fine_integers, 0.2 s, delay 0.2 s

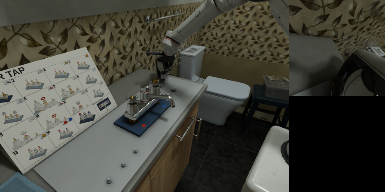R 775 -220 11, 1 0 -100, 76 -64 1, 3, tips 24 47 155, 26 81 157, 9 62 104, -14 57 93, -30 55 83. Base. Camera 192 515 453, 60 -61 -52, -72 -69 -2
77506,-22012,1120,28444,13231,213,328,2426,4682,15462,2566,8082,15693,921,6198,10352,-1389,5696,9250,-3017,5537,8338,0,0,0

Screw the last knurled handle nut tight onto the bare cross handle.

77443,-21869,1923,28440,13232,215,0,2548,5381,15272,2685,7478,15490,925,6206,9644,-1380,5683,8579,-2902,5667,7781,-1,0,0
